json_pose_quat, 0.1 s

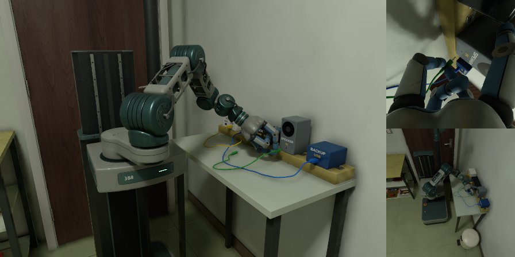R 227 540 74, 67 49 -56, 59 12 80, 2, tips 0 -27 156, 118 0 143, 0 -6 144, 24 0 98. Base. Camera 893 -165 421, -85 44 -28, 46 89 -1
{"arm": {"position": [0.227, 0.540, 0.074], "rotation": [0.158, 0.494, 0.733, 0.440], "gripper": 0.002, "thumb": [0.000, -0.027, 0.156], "index": [0.118, 0.000, 0.143], "middle": [0.000, -0.006, 0.144], "ring": [0.024, 0.000, 0.098]}, "base": [0.000, 0.000, 0.000]}

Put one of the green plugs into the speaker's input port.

{"arm": {"gripper": 0.001, "thumb": [0.000, -0.011, 0.148], "middle": [0.000, -0.020, 0.132]}}
